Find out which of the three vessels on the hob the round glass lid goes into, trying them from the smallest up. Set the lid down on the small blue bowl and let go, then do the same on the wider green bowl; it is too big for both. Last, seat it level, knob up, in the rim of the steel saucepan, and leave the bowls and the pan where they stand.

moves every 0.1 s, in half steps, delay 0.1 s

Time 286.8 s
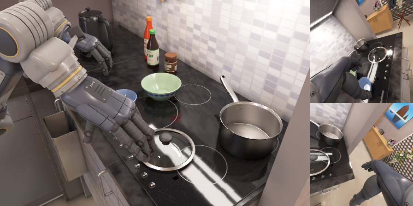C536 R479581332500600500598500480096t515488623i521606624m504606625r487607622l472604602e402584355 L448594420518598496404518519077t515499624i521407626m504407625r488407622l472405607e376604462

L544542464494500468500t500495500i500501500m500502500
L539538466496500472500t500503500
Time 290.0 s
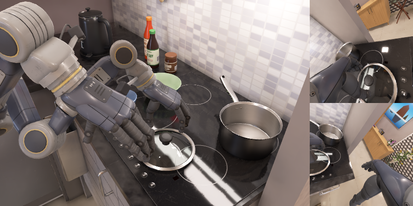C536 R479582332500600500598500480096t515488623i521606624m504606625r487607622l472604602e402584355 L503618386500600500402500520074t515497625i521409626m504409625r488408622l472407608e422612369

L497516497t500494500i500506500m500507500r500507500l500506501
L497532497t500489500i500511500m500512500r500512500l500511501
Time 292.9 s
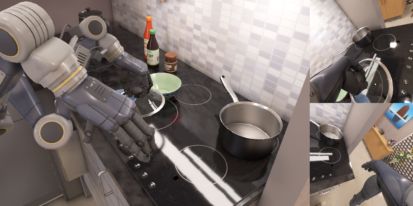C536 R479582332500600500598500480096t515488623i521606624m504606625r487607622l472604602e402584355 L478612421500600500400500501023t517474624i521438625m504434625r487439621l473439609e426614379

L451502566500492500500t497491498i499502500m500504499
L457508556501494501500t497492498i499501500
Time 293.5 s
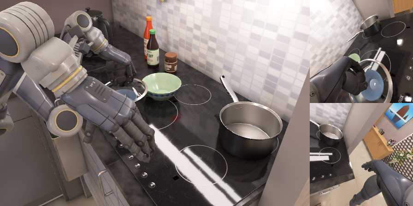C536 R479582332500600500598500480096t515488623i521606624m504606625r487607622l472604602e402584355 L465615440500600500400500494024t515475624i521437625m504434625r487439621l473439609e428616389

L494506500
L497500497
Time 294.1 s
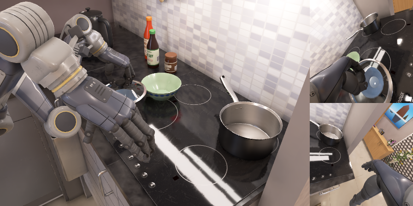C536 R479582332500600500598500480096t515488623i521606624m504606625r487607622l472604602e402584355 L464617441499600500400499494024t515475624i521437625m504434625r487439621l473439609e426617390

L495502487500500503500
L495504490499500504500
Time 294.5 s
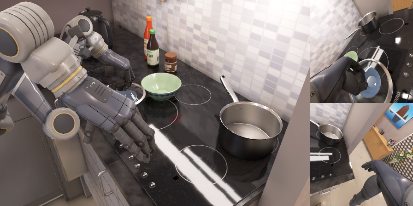C536 R479582332500600500598500480096t515488623i521606624m504606625r487607622l472604602e402584355 L464619439496600499400496494024t515475624i521437625m504434625r487439621l473439609e426617388

hold
hold
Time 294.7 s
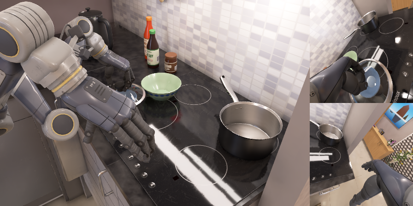C536 R479582332500600500598500480096t515488623i521606624m504606625r487607622l472604602e402584355 L463619439496600500400496494024t515475624i521437625m504434625r487439621l473439609e425618388

L499500499t498493498i500502499m501503499r501502500
Lt499498500i500501500m500501500r500501500
Lt500501500i500499500m500499500r500499500l500499500
Lt500502500i500497500m500497500r500497500l500497500
Lt500503500i500496500m500496500r500496500l500496500
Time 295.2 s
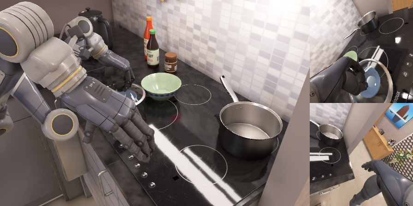C536 R479582332500600500598500480096t515488623i521606624m504606625r487607622l472604602e402584355 L463619439497600500400497494025t515476624i521437625m504434625r487439622l473439609e425618388

Lt500504500i500494501m500495501r500496500l500495500
Lt500510500i500483501m500487501r500486500l499483500
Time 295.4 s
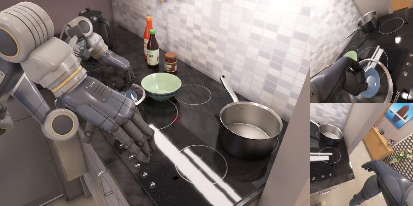C536 R479582332500600500598500480096t515488623i521606624m504606625r487607622l472604602e402584355 L463619439496600500400496494028t515478624i521436625m504433625r487437622l473436609e425618388

Lt500517500i499473500m500481501r500479500l499476500
Lt500513500m500480500l500483500
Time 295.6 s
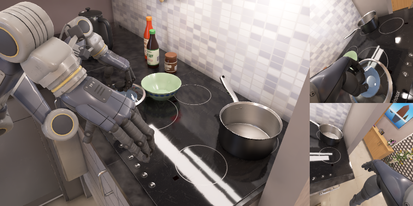C536 R479582332500600500598500480096t515488623i521606624m504606625r487607622l472604602e402584355 L463619439497600500400497494037t515482624i521429626m504429625r487431622l472430610e425618388

Li500492499m500488499r500488500l502493499
Li500501500m500497500l501497499
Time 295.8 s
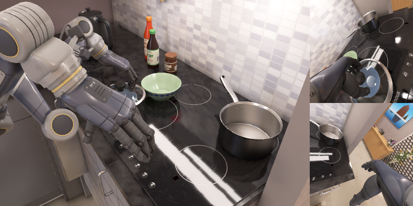C536 R479582332500600500598500480096t515488623i521606624m504606625r487607622l472604602e402584355 L464619439496600500400496494065t515493625i521411625m504414626r487417622l472412610e425618388

Lm500501500
hold
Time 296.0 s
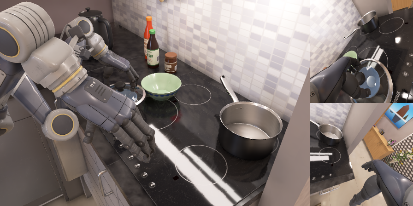C536 R479582332500600500598500480096t515488623i521606624m504606625r487607622l472604602e402584355 L464619439496600500400496494069t515495624i521411625m504410625r487412622l473411609e425618388

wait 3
L497496497
L496490499
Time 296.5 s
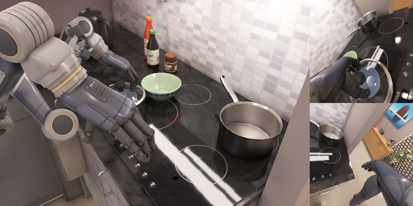C536 R479582332500600500598500480096t515488623i521606624m504606625r487607622l472604602e402584355 L463619439496600500400496494068t515495624i521412625m504411625r487411622l473410609e425618388

L497482500500500497500
L499470504e535468491
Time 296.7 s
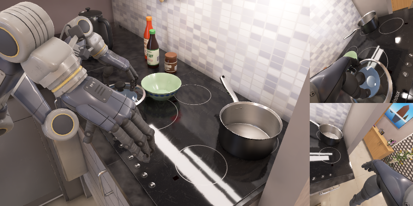C536 R479582332500600500598500480096t515488623i521606624m504606625r487607622l472604602e402584355 L463618439496600500400496494068t515495624i521412625m504411625r487411622l473410609e426617388

L497460506500500497500e564432469
L499462504501500496500e561426466
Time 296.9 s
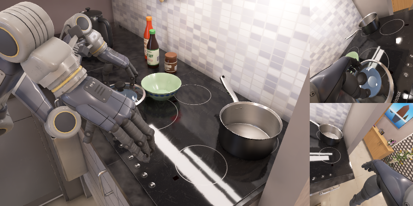C536 R479582332500600500598500480096t515488623i521606624m504606625r487607622l472604602e402584355 L463615440498600500400498494068t515495624i521412625m504411625r487411622l473410609e429614387

L499472501e540448480
L497484500e520474493
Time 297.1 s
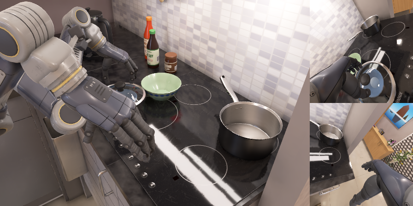C536 R479582332500600500598500480096t515488623i521606624m504606625r487607622l472604602e402584355 L464611441500600500400500494068t515495624i521412625m504411625r487411622l473410609e436606384

Le506492497
hold
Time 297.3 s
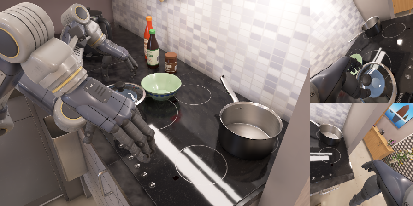C536 R479582332500600500598500480096t515488623i521606624m504606625r487607622l472604602e402584355 L464610441500600500400500494068t515495624i521412625m504411625r487411622l473410609e439603383

hold
L499516499t500496500i500505500m500504500r501504500l500505501
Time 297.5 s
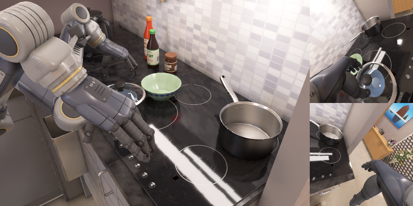C536 R479582332500600500598500480096t515488623i521606624m504606625r487607622l472604602e402584355 L464610441500600500400500494068t515495624i521412625m504411625r487411622l473410609e439602382

L499532499t500488500i500513500m500512500r501512500l500513500
L497532497499500499500t500488500i500513500m500512500l500512500
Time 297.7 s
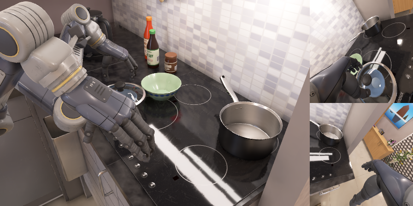C536 R479582332500600500598500480096t515488623i521606624m504606625r487607622l472604602e402584355 L464611441499600500400500494066t515494624i521413625m504412625r487412622l473411609e438603382

L496524499t500489500i500512500m500512500r500512500l500510499
L497512500t500490500i500512500m500512500r500512500l500511500
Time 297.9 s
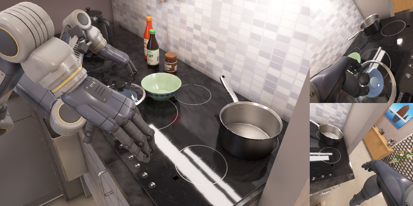C536 R479582332500600500598500480096t515488623i521606624m504606625r487607622l472604602e402584355 L464615441500600500400500494048t515485624i521423625m504421625r488421622l473422609e436606381

L499502499t500491500i500505500m500511500r500511500l500505500
Lt500503500i500499500m500505500r500506500l500505500
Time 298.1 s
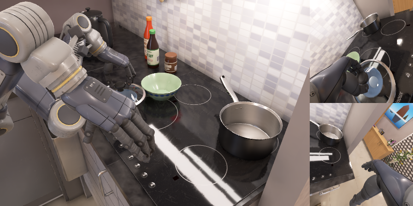C536 R479582332500600500598500480096t515488623i521606624m504606625r487607622l472604602e402584355 L464617441500600500400500494037t515480625i521429626m504428625r488428622l473428609e435607381

Lt500493498i500505499m500501499r500504500l500504500
Lt502477494i500513497m501504498
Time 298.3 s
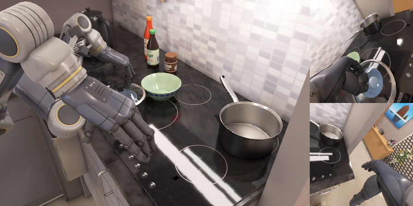C536 R479582332500600500598500480096t515488623i521606624m504606625r487607622l472604602e402584355 L464617441500600500400500494036t515481625i521429626m504431626r488434622l473430609e435607381

Lt503465489i500518495m501508497
Li499518495m500509497
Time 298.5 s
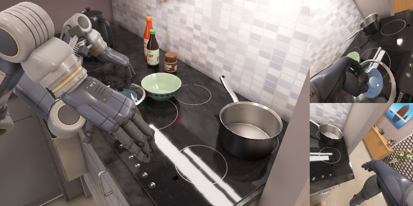C536 R479582332500600500598500480096t515488623i521606624m504606625r487607622l472604602e402584355 L464617441500600500400500494033t515479624i521430625m504430626r488436622l472434609e435607381

Lt503467489i499520494m500512496r500502500l500502500
Lt503467489i499521494
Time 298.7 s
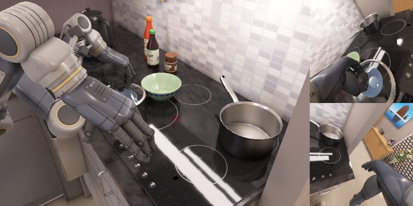C536 R479582332500600500598500480096t515488623i521606624m504606625r487607622l472604602e402584355 L464617441500600500400500494032t515478624i521430626m504430626r488436622l472434609e434607380

Lt503466488
L499494499t503465487i498522493
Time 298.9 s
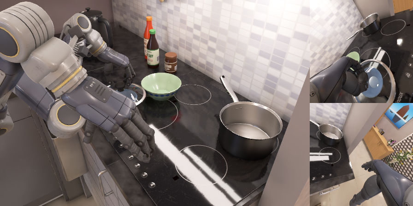C536 R479582332500600500598500480096t515488623i521606624m504606625r487607622l472604602e402584355 L464617441500600500400500494032t515478624i522431626m504430626r488438622l472436609e434607380

L500480500
L507464504500498500500
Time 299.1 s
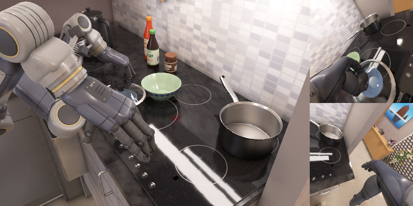C536 R479582332500600500598500480096t515488623i521606624m504606625r487607622l472604602e402584355 L464616441500600500400500494032t515477624i521430626m503430626r488438622l472436609e435607381

L531458517500496500500t503466488
L552462532500492500500
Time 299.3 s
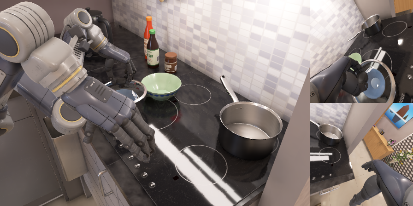C536 R479582332500600500598500480096t515488623i521606624m504606625r487607622l472604602e402584355 L466612442500600499400500493032t515477624i521430626m503430626r488438622l472436609e437605382

L571476543501488499500t503468489i499521494e531464520
L583490549501486499500e525466520
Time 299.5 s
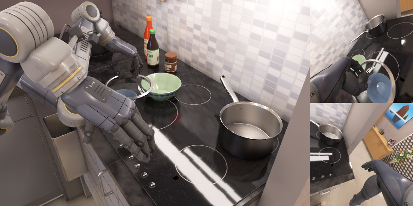C536 R479582332500600500598500480096t515488623i521606624m504606625r487607622l472604602e402584355 L473609446500600499401499489032t515477624i521430626m503430626r488438622l472436609e441601385

L584498547501486499500t503469490e521472525
L578500545501488499500t503470490i500520494m501511496e518476525
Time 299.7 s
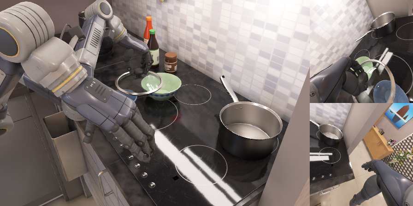C536 R479582332500600500598500480096t515488623i521606624m504606625r487607622l472604602e402584355 L483609452499600499401499484032t515477624i520430626m503430626r488438622l472436609e444597387

L567502539501490499500e515480525
L555506534501492499500t502471491e511486524
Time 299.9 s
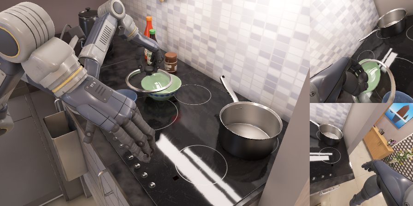C536 R479582332500600500598500480096t515488623i521606624m504606625r487607622l472604602e402584355 L491609457499600499402499480032t516477624i521430626m503430626r488438622l472436609e446594390

L542512525e505494518
L531516517501496499500e502498513
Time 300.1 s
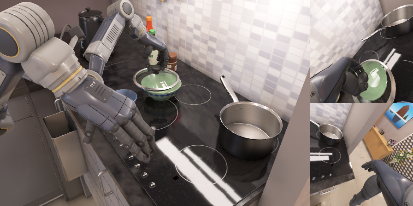C536 R479582332500600500598500480096t515488623i521606624m504606625r487607622l472604602e402584355 L497611461499600499403499478032t516478624i521430626m504430626r488438622l472436609e447592393

L517516508
L504514501
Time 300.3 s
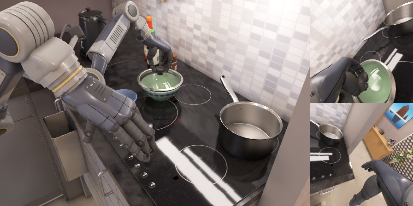C536 R479582332500600500598500480096t515488623i521606624m504606625r487607622l472604602e402584355 L500613463499600500403499476032t516478624i522430626m504430626r488438622l472436609e448592395

hold
hold
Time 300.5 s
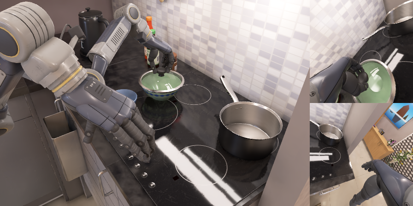C536 R479582332500600500598500480096t515488623i521606624m504606625r487607622l472604602e402584355 L501614463499600500403499476032t516478624i522430626m504431625r488438622l472436609e447592395

L497500497t502469490
hold
Lt501476493i499515496m501508497
